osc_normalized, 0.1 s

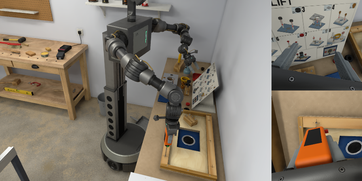R 601 -475 206, 1 -1 -100, -52 86 -1, 42. L 508 300 262, 70 -10 -71, -14 -99 0, 80. Base. Camera 825 -1256 1064, -41 71 -56, 86 51 2

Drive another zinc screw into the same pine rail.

[0.000, 0.000, 0.000, 0.000, 0.000, 0.000, 0.42, 0.000, 0.000, 0.000, 0.000, 0.000, 0.000, -0.45, 0.000, 0.000, 0.000]
